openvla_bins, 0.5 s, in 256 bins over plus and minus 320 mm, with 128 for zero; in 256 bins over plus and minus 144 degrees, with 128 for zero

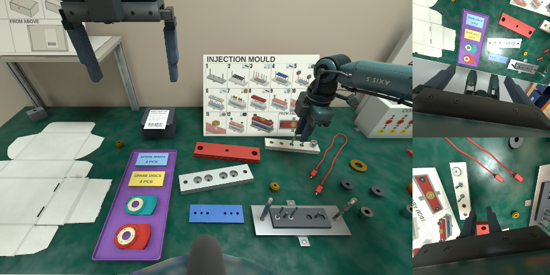R 297 -10 607, -2 74 67, 6 67 -74, 24. L -111 -101 301, 0 73 68, 100 0 0, 110. Base. Head 0 43. Camera 525, 0 -73 -68

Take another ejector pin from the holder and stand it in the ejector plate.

135 120 149 128 130 128 55 128 128 128 128 128 128 255 128 128 128 128 128
